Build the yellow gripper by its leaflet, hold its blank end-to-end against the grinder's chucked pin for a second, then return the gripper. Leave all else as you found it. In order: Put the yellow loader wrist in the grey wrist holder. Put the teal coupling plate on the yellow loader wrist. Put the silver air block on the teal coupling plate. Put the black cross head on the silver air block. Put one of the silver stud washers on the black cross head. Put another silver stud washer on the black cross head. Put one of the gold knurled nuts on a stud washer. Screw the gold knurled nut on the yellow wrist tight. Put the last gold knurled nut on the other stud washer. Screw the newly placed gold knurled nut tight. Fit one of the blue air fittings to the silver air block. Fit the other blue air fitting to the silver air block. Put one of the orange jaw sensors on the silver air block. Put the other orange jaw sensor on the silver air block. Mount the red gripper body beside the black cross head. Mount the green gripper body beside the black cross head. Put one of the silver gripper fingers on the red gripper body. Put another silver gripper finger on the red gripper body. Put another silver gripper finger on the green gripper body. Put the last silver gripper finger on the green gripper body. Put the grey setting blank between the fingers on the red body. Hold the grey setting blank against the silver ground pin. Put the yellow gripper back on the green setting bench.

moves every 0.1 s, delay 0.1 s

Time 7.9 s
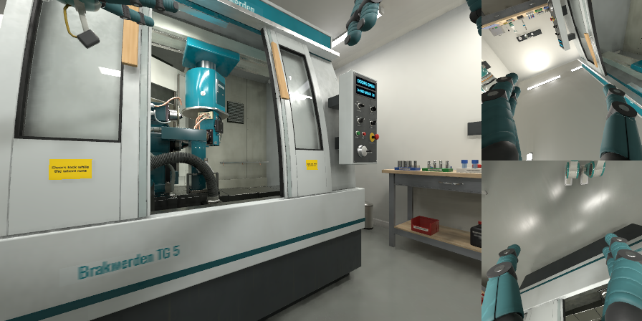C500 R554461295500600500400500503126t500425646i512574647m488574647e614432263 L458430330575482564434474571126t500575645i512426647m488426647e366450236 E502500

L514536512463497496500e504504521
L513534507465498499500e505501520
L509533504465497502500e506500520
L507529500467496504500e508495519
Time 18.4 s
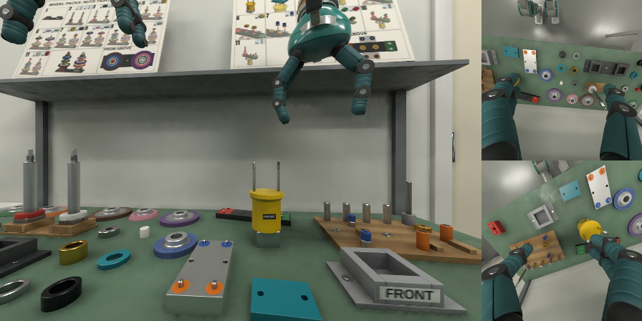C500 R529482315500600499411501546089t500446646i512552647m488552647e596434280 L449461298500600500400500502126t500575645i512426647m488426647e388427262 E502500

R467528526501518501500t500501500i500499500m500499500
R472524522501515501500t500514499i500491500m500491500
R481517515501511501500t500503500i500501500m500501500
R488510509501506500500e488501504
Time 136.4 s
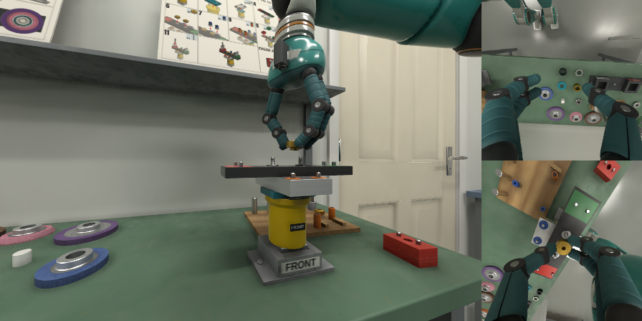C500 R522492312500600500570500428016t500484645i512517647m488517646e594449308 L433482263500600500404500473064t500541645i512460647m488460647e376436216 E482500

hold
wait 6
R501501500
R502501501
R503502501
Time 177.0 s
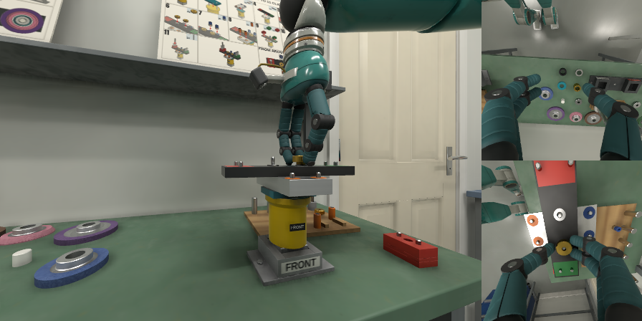C500 R525498312500600500484500599024t500480645i512521646m488521646e598443303 L433482263500600500404500473064t500541645i512460647m488460647e376436215 E482500

R502483502500495500500t500498500
R507484507500491500500m500499500
R512487512500486500500
R518494518500481500500
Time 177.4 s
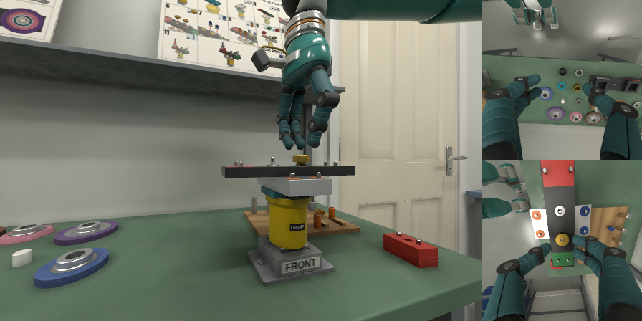C500 R526491313500600501477499597032t500475645i512524646m488524646e599442302 L433482263500600500404500473064t500541645i512460647m488460647e376436216 E482500

R523502524500477500500e514507493
R527513531500472500500e515510493
R529522536500467500500e514512494
R528529537500464499500
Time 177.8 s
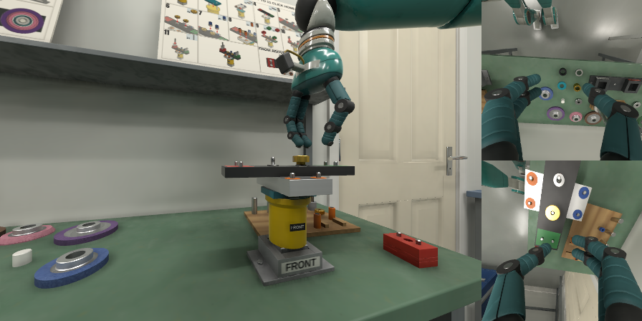C500 R535492323499600500446500584031t500475645i512523646m488523646e605445299 L433482263500600500404500473064t500541645i512460647m488460647e376436216 E482500

R525532536501463499500
R522535535501463500500
R519537535501463500500
R517539535501463500500
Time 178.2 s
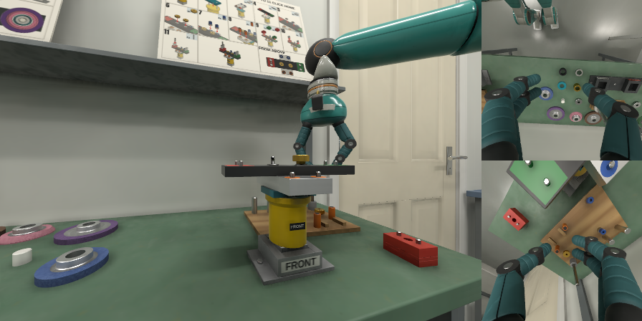C500 R546505339500600499410500544031t500475645i512523646m488523646e608451299 L433482263500600500404500473064t500541645i512460647m488460647e376436216 E482500

R515538534501464499500
R513534530501467499500e493511509
R510529525501473500500e493508508
R507520517501481500500
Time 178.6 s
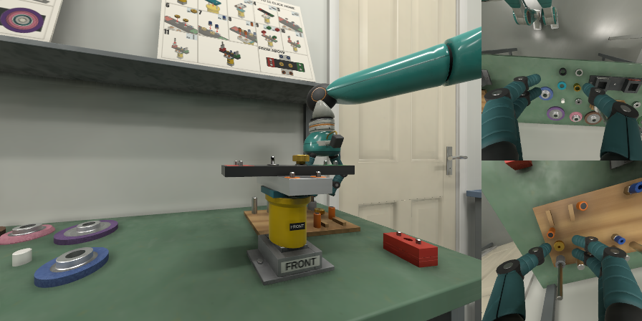C500 R553521353500600499400500494031t500475645i512523646m488523646e606457302 L433482263500600500404500473064t500541645i512460647m488460647e375436215 E482500

R505512510500488500500
R502505505
R500501502501499500500
hold
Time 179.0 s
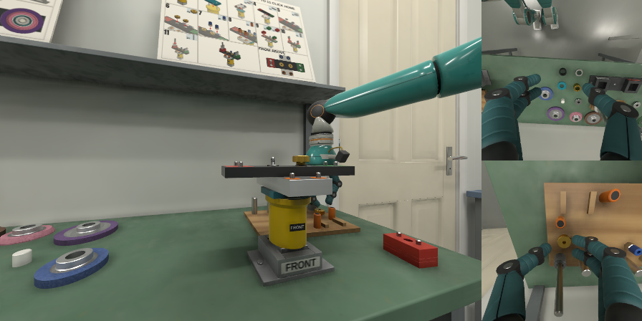C500 R555527359500600499403500474031t500475645i512523646m488523646e604460304 L433482263500600500404500473064t500541645i512460647m488460647e375436215 E482500

hold
hold
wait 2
R499501500500499500500
R499503499
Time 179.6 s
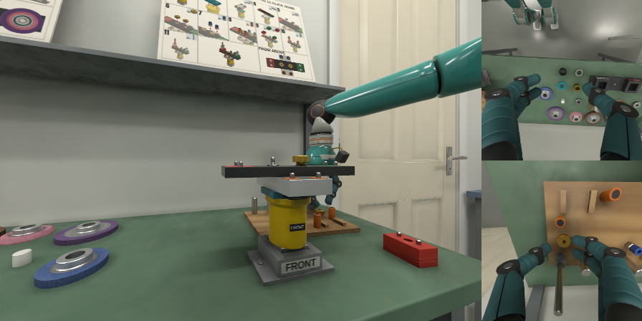C500 R555527359500600500403500474031t500475645i512523646m488523646e605460304 L433482263500600500404500473064t500541645i512460647m488460647e376436215 E482500

R498507499
R498510500
R499511500
R500510500
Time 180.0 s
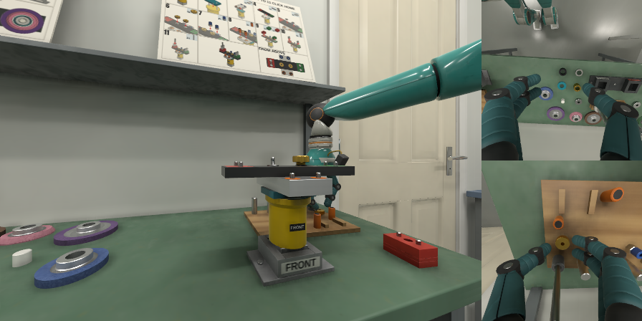C500 R554530359500600500404500473031t500475645i512523646m488523646e604461305 L433482263500600500404500473064t500541645i512460647m488460647e376436215 E482500

R500507500
R500505500
hold
hold
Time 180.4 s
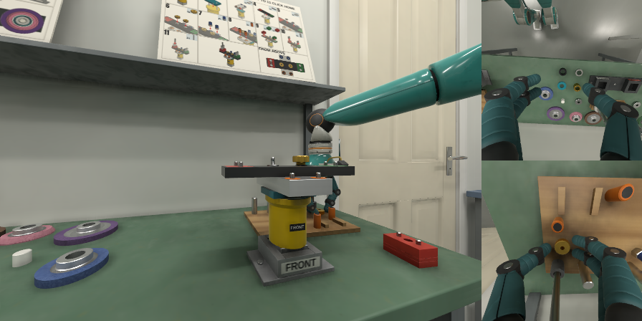C500 R554533359500600500404500473031t500475645i512523646m488523646e604462305 L433482263500600500404500473064t500541645i512460647m488460647e376436215 E482500

hold
Rt500504500i500495500m500496500
hold
Rt500504500m500496500
Rt500504500i500495500m500496500
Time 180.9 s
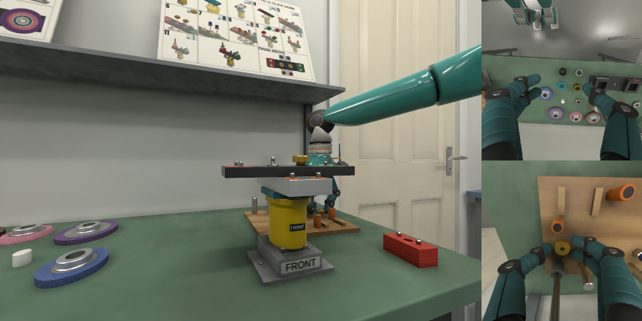C500 R554533359500600500404500473025t500478645i512520646m488520646e604462305 L433482263500600500404500473064t500541645i512460647m488460647e376436215 E482500

Rt500504500i500495500m500496500
Rt500504500i500495500m500496500
Rt500499500i500501500m500496500
Ri500501500m500496500
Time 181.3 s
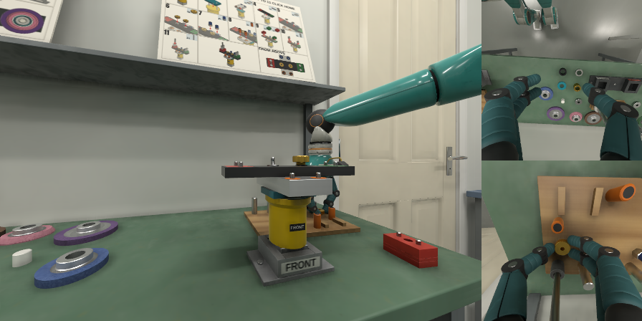C500 R554533359500600500404500473018t500481646i512516647m488517646e604462305 L433482263500600500404500473064t500541645i512460647m488460647e376436215 E482500

Rt500504499i500496499m500498500
Rt500510497i500493498m500497498
Rt500508498
Rm500496498
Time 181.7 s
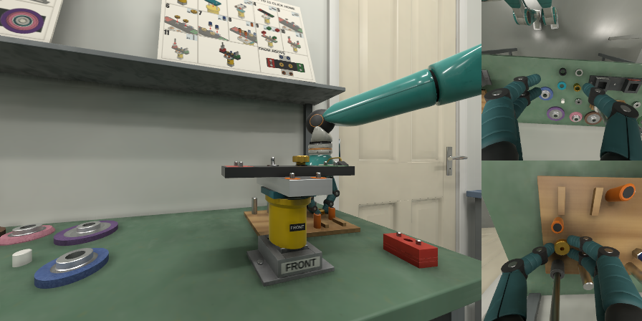C500 R554533359500600500404500473017t500482645i512516647m488516646e604462305 L433482263500600500404500473064t500541645i512460647m488460647e376436215 E482500

R500497500t500507497i500494498m500495498
R500491500500499500500
R499482497500494500500
R497474492500485500500t500507498i500493498
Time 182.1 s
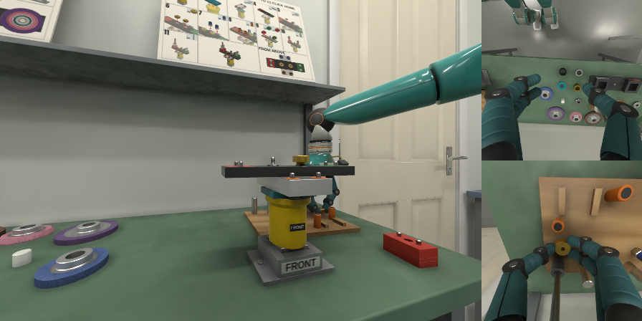C500 R554532359500600500404500473016t500483645i512516647m488516646e604461305 L433482263500600500404500473064t500541645i512460647m488460647e376436215 E482500

R495467484500475500500t500508498
R492461476500467500500m500494499
R490458470500463499500t500508497m500494498
R487459467499462499500t500509497i500492497m500493498e505485491
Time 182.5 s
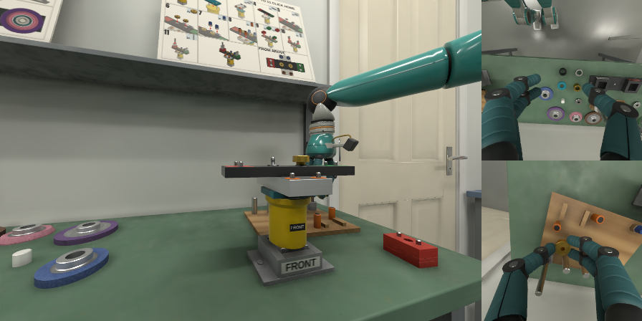C500 R552516350500600501423500437016t500483645i512516647m488516646e608456301 L433482263500600500404500473064t500541645i512460647m488460647e376436215 E482500

R484461466499462500500t500510496i500491497e502485493
R480462466499462500500e499487496
R475466466499462500500e493489502
R469471466499461500500e487490507
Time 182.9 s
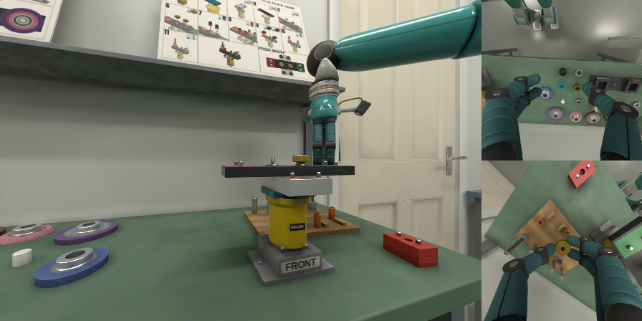C500 R546501338500600501463501407016t500483645i512516647m488516646e608451299 L433482263500600500404500473064t500541645i512460647m488460647e375436216 E482500

R465475466500461500500e482490510
R463479466500462500500e477491513
R462484467500463500500e473492515
R462493469499465500500e472495516
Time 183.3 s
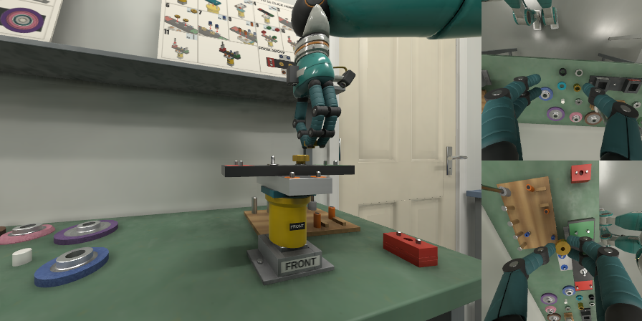C500 R531489323500600501520501402016t500483645i512516647m488516646e601446302 L433482263500600500404500473064t500541645i512460647m488460647e376436216 E482500

R464503473499468500500e471499516
R466510478499471500500e472501515
R473512483500476500500
R482510489500484501500
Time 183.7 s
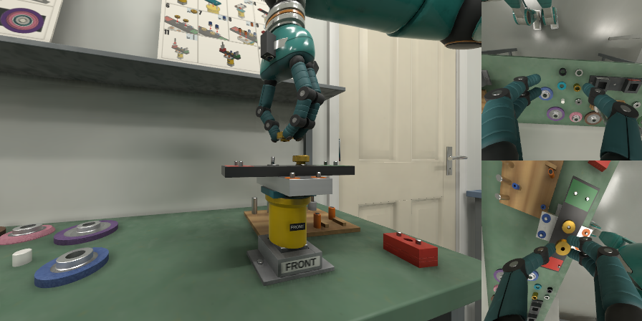C500 R516490311501600500564500423016t500483645i512516647m488516646e589445309 L433482263500600500404500473064t500541645i512460647m488460647e376436216 E482500

R491506494499491501500
R497502498
hold
hold
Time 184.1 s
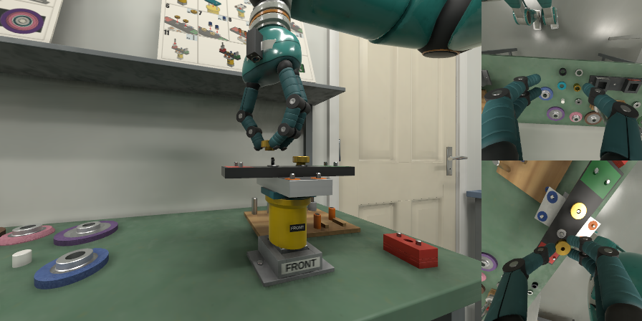C500 R511493308500600500576500435016t500483645i512516647m488516646e584447312 L433482263500600500404500473064t500541645i512460647m488460647e376436215 E482500

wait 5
R500500501
R501501502
R502502502
R502502503
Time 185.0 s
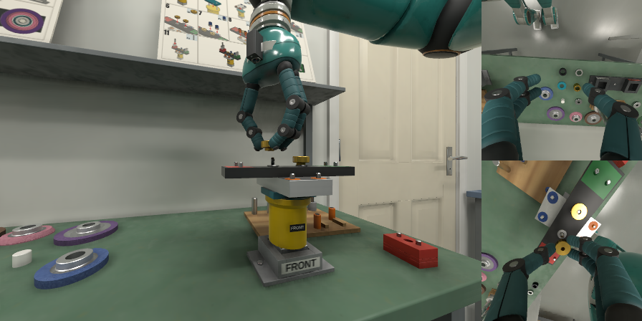C500 R511493308500600500576500434016t500483645i512516647m488516646e584447311 L433482263500600500404500473064t500541645i512460647m488460647e376436215 E482500

R502502504
R503502504
R503503504
R502504503
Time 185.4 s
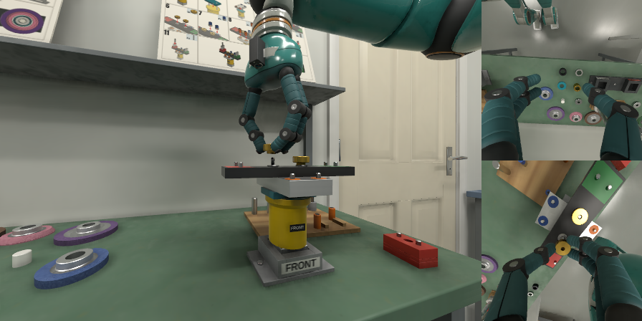C500 R512494310500600500575500434016t500483645i512516647m488516646e585448311 L433482263500600500404500473064t500541645i512460647m488460647e376436215 E482500

R501504501
R500505500
R500505500
R500505500
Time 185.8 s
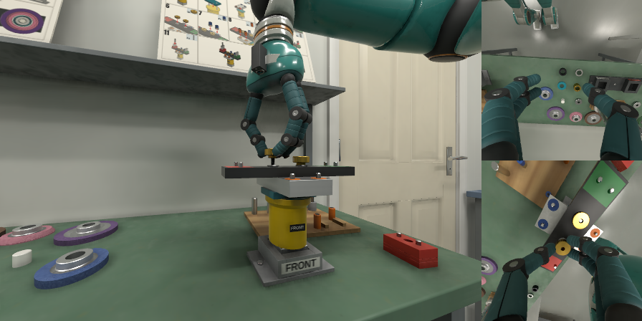C500 R513496310500600500575500434016t500483645i512516647m488516646e586449311 L433482263500600500404500473064t500541645i512460647m488460647e376436215 E482500

R500504500
R500504500
hold
R500500500
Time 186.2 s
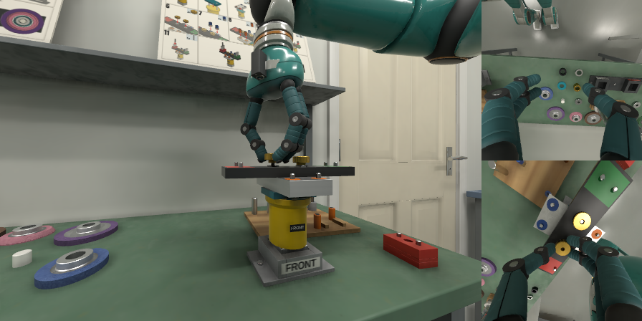C500 R513497310500600500575500434016t500483645i512515647m488516646e586450312 L433482263500600500404500473064t500541645i512460647m488460647e376436215 E482500

hold
hold
R500500500
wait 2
R500500501501523500500t500512495i500489496m500490496
R501500501500546500500t500521490i500482492m500483493
R501500501500555500500t500527486i500477489m500478490e502491496
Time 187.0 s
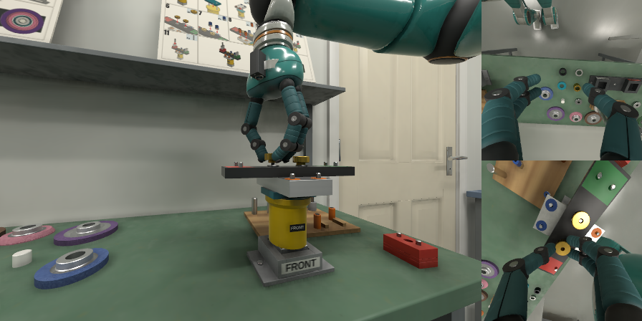C500 R513497310500600500566500425015t500483645i512515647m488516646e586449312 L433482263500600500404500473064t500541645i512460647m488460647e376436215 E482500

R501500501500556500500
R501500500500556500500i500478490
R501500500500556500500m500478490e501491496
R501500500500556500500
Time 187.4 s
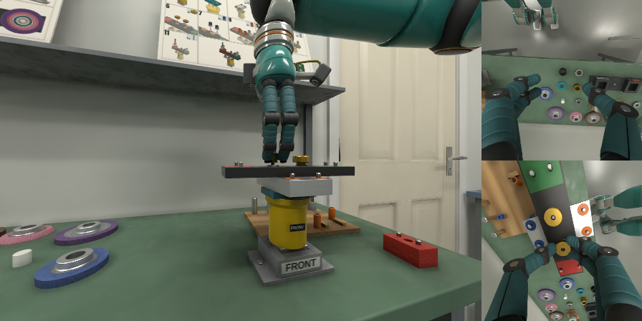C500 R513497310500600500490500400014t500484645i512514646m488515646e587446310 L433482263500600500404500473064t500541645i512460647m488460647e376436216 E482500

R501500500500556500500
R501500500500556500500
R501500500500556500500e501490495
R501500500500556500500
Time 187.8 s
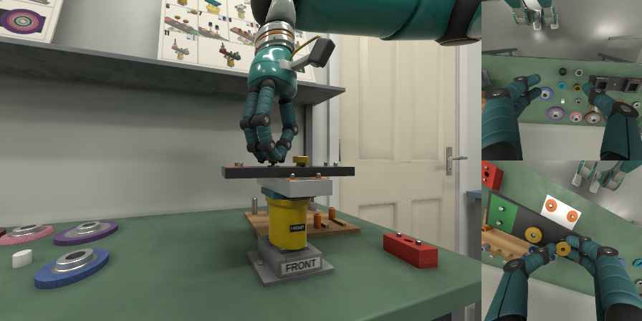C500 R513498310501600500420500440013t500484645i512514646m488515646e587443309 L433482263500600500404500473064t500541645i512460647m488460647e376436215 E482500

R501500500500556500500
R501500499499556500500
R501500499499556500500e499492496
R500500500500556500500
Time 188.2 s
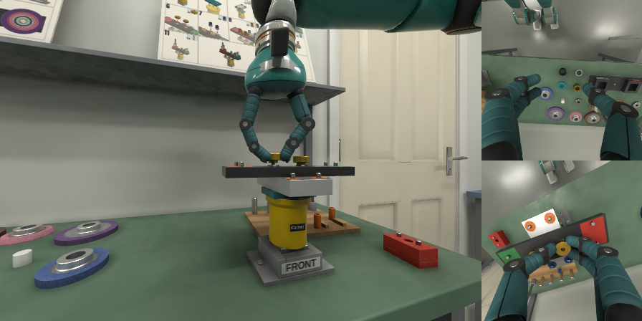C500 R513497310500600499402500519013t500484645i512514646m488515646e588440307 L433482263500600500404500473064t500541645i512460647m488460647e376436215 E482500

R500500500500556500500
R500500499500556500500e498490495
R500500499500556500500
R499500500500556500500
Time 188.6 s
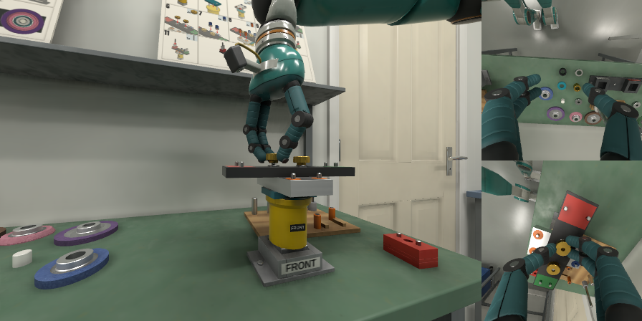C500 R513498309500600500448500585013t500484645i512514646m488515646e588436305 L433482263500600500404500473064t500541645i512460647m488460647e376436215 E482500

R499500500499556500500
R499500500499556500500e498490495
R499500500500556500500
R500500501500556500500
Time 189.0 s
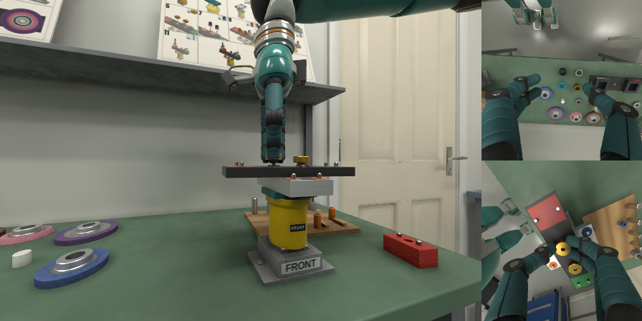C500 R513498309500600499528501596013t500484645i512514646m488515646e587433304 L433482263500600500404500473064t500541645i512460647m488460647e376436215 E482500

R500500501500556500500
R500500501500556500500e498490494
R500500501500552500500
R500500501500533500500
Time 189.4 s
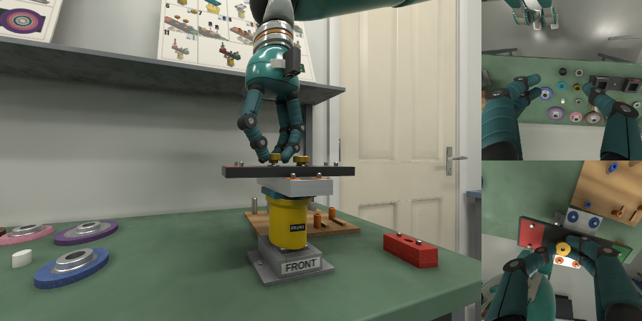C500 R512497310500600500590500544013t500484645i512514646m488515646e586429302 L433482263500600500404500473064t500541645i512460647m488460647e376436215 E482500

R500500500500512500500
hold
hold
R500497500t500520491i500484494m500483493
R501495500500497500500t500507497i500494498m500494498
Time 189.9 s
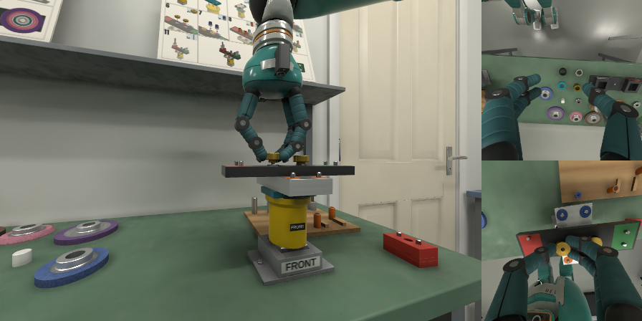C500 R512497310500600500599500516013t500484645i512514646m488515646e585428301 L433482263500600500404500473064t500541645i512460647m488460647e376436216 E482500

R500495500500478500500t500499500i500501500m500501500
R500496499500458501500t500498500i500501500m500502500e502504502
R500497499500449501500t500497499i500502499m500503499e503506503
R501499499500448500500t500497499i500503499m500504499
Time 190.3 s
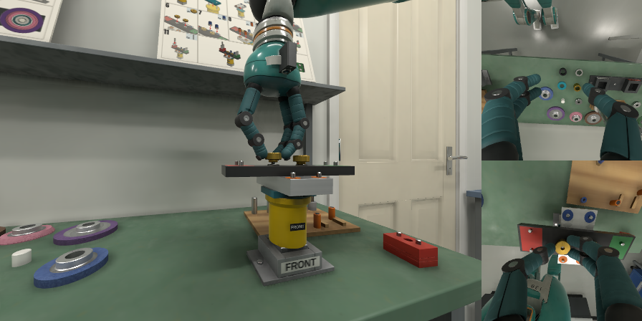C500 R512496310500600500589500546018t500481645i512516647m488517646e586429301 L433482263500600500404500473064t500541645i512460647m488460647e376436215 E482500

R501501499500448499500m500503500
R501500499501447500500t500499500i500502500e501508504
R501500500500447500500t500499501i500503501
R501500500500447500500t500499501m500501501e501506503
